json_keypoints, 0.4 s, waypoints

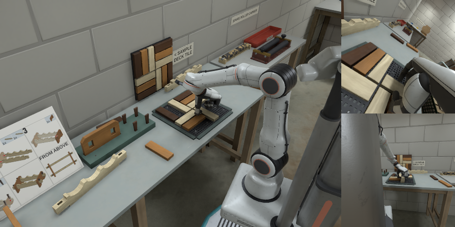R 455 -264 873, 1 -1 -100, -27 -96 1, 22, tips 25 34 154, 24 93 156, 9 62 99, -14 58 88, -30 56 80. Base. Camera 37 882 1787, 38 -70 -61, -88 -48 -1
{"arm": {"points": [454.3, -262.1, 992.9, 460.9, -243.7, 872.7, 449.7, -283.7, 873.1], "thumb": [24.7, 34.4, 154.3], "index": [24.3, 93.2, 156.5], "middle": [9.1, 61.5, 99.2], "ring": [-14.4, 57.7, 87.9], "little": [-30.5, 56.2, 79.9]}, "base": [0.0, 0.0, 0.000]}

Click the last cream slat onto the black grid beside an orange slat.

{"arm": {"points": [454.1, -261.2, 999.5, 460.0, -244.8, 879.3, 449.8, -281.2, 879.7], "thumb": [23.7, 40.0, 154.4], "index": [24.3, 91.2, 156.6], "middle": [9.1, 61.5, 105.2], "ring": [-14.4, 56.7, 93.9], "little": [-29.5, 55.3, 84.9]}, "base": [0.0, -0.1, 0.000]}
